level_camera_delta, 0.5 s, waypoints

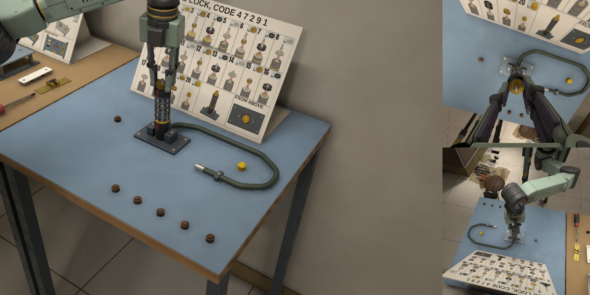R -92 508 896, 0 100 0, 97 0 -24, 26. Base. Camera 679, 5 61 79, 100 -8 0

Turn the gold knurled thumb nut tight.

R501500501500637500495 B500500500
